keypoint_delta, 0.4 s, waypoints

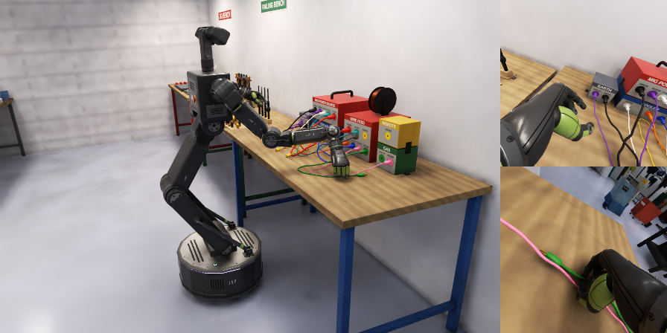R 412 661 1586, 10 100 1, 4 0 -100, 0, tips 18 35 106, 19 56 108, 6 43 74, -10 40 66, -21 39 60. L 68 441 2413, 62 62 -48, -61 1 -79, 19, tips 15 -23 124, 15 -70 126, 6 -43 74, -10 -40 66, -21 -39 60. Base. Camera 1457, -2 34 94, 100 5 0

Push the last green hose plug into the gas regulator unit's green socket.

R500502499499500496499500505t500497501i501493499m500500500r500500501l500500501 L500500499503500504498500497t500500500i500500500m500500499r500500500l500500500 B500500500
